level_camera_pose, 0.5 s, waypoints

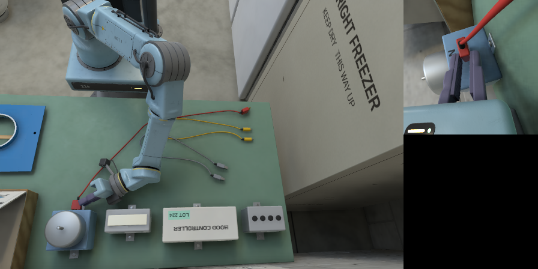R -237 815 122, -87 19 -46, 17 98 9, 12. Camera 1653, 11 91 39, 99 -12 0
R441704281413519454517598509012

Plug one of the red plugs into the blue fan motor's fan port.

R440704280414520453518598509027
